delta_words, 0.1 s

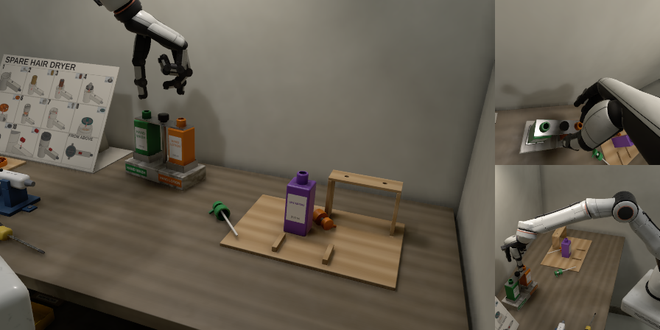R -205 245 1102, 0 100 1, 86 0 51, 58, tips 21 18 180, 31 119 182, 7 74 158, -14 57 94, -31 55 84. Base. Camera 1306, 1 37 93, 100 -4 0

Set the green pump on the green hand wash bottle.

R right 0 open 39t500467496i492529495m501490452r500500500l501500499 B500500500
